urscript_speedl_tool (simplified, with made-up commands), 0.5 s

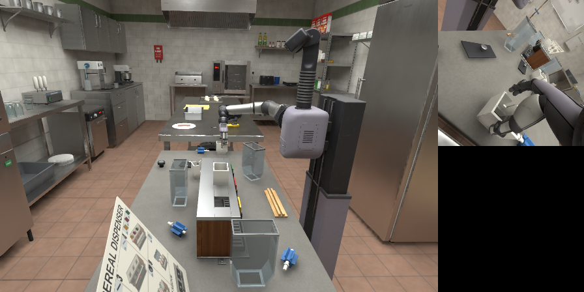R 47 479 1468, 0 100 0, -1 0 -100, 73, tips 13 -2 104, 20 82 106, 5 84 106, -8 34 56. Base. Camera 563, 1 33 94, 100 -2 0

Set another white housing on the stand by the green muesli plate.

speedl(in_tool([0.000, 0.000, 0.013, 0.00, 0.00, 0.00]), a=5)
rq_move(33)
set_thumb([0.000, 0.001, 0.000])
set_index([0.000, -0.002, 0.000])
set_middle([0.002, -0.008, 0.000])
set_ring([0.000, 0.000, 0.003])
set_base([0.000, 0.000, 0.000])
